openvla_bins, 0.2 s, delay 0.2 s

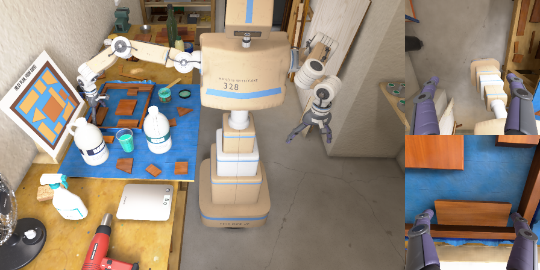R -564 -110 1548, 2 69 72, -5 72 -69, 126, tips 0 -82 142, 0 82 142. L 393 19 1037, 3 69 72, -100 1 3, 126, tips 0 75 146, 0 -74 147. Base. Camera 1056, -3 -69 -72

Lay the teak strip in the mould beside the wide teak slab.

128 124 123 128 128 128 255 128 128 128 128 128 128 128 128 128 128 128 128 255 128 128 128 128 128 128 128 128 128
